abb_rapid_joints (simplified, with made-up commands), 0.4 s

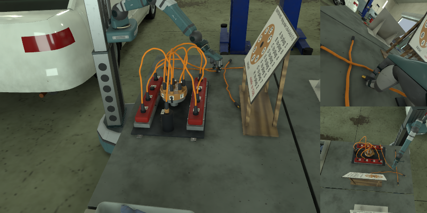R joints 36 63 69 4 4, 674 -430 873, 13 -4 -99, 76 -63 13, 3, tips 15 34 124, 16 59 125, 7 45 62. Torso joints 664. Base. Camera 430 -2005 1660, -6 84 -55, 100 3 -7
MoveAbsJ [36.3,62.7,68.5,4.3,4.3], v10, fine, tool0;
g_MoveTo 2.6;
Set_thumb [15.3,34.1,124.1];
Set_index [15.7,58.5,125.5];
Set_middle [6.9,44.8,62.4];
Set_torso [664.3];
Set_base [0.0,0.0,0.0];

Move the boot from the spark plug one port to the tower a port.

g_MoveTo 7.9;
Set_thumb [15.3,29.5,124.3];
Set_index [14.7,63.6,125.9];
Set_middle [6.9,44.8,62.3];
